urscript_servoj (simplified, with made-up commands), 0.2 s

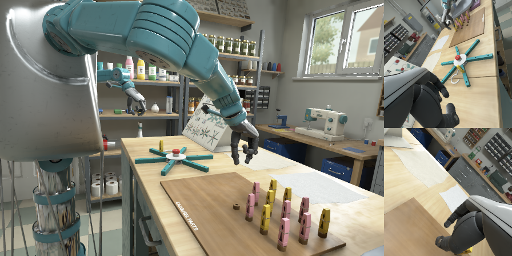R joints 50 81 -69 108 48 -47 53, 443 -441 100, -3 1 -100, 98 -18 -4, 13, tips 16 27 125, 15 66 125, 6 43 74. L joints 52 60 -61 126 70 -58 0, 377 164 153, 0 0 -100, -50 87 0, 6, tips 17 -31 107, 18 -62 108, 6 -44 74. Torso joints 434. Base. Camera -95 -855 316, 62 76 -19, 78 -62 5
right: servoj([0.8723, 1.4150, -1.2033, 1.8779, 0.8443, -0.8123, 0.9320])
right: rq_move(222)
right: set_thumb([0.016, 0.027, 0.125])
right: set_index([0.015, 0.066, 0.125])
right: set_middle([0.006, 0.043, 0.074])
left: servoj([0.9074, 1.0482, -1.0599, 2.2033, 1.2293, -1.0209, 0.0026])
left: rq_move(238)
left: set_thumb([0.017, -0.031, 0.107])
left: set_index([0.018, -0.062, 0.108])
left: set_middle([0.006, -0.044, 0.074])
set_torso([0.434])
set_base([0.000, 0.000, 0.0000])

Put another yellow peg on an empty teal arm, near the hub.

right: servoj([0.8688, 1.4405, -1.1914, 1.6940, 1.0072, -0.7124, 0.7451])
right: set_index([0.015, 0.066, 0.126])
left: servoj([0.9079, 1.0474, -1.0603, 2.2029, 1.2289, -1.0220, 0.0029])
left: rq_move(237)
set_base([0.000, 0.000, -0.0002])
